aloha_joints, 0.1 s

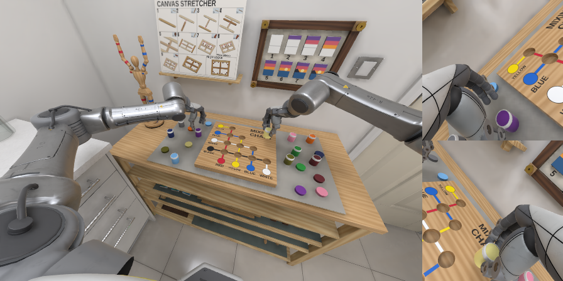R joints 77 47 -60 89 -114 67 -144, 694 -65 136, 2 1 -100, 92 39 2, 27, tips 15 27 134, 25 71 136, 6 71 135, -11 46 60. L joints 58 67 -59 110 56 -59 46, 703 278 86, 2 -1 -100, -96 26 -2, 50, tips 13 -18 134, 26 -84 135, 6 -84 135, -11 -43 72. Torso joints 624. Base. Camera 136 26 529, 71 22 -67, 30 -95 0
[1.005, 1.161, -1.022, 1.913, 0.973, -1.030, 0.808, 0.48, 0.013, -0.018, 0.134, 0.026, -0.084, 0.135, 0.006, -0.084, 0.135, -0.011, -0.043, 0.072, 1.341, 0.826, -1.048, 1.551, -1.995, 1.161, -2.512, 0.26, 0.015, 0.027, 0.134, 0.025, 0.071, 0.136, 0.006, 0.071, 0.135, -0.011, 0.046, 0.060, 0.624, 0.000, 0.000, 0.000]

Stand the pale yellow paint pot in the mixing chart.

[1.004, 1.161, -1.021, 1.914, 0.973, -1.030, 0.809, 0.49, 0.013, -0.017, 0.134, 0.026, -0.084, 0.136, 0.006, -0.084, 0.135, -0.010, -0.043, 0.072, 1.380, 0.735, -1.068, 1.547, -2.018, 1.181, -2.470, 0.12, 0.015, 0.038, 0.131, 0.024, 0.065, 0.134, 0.006, 0.065, 0.133, -0.011, 0.046, 0.060, 0.624, 0.000, 0.000, 0.000]
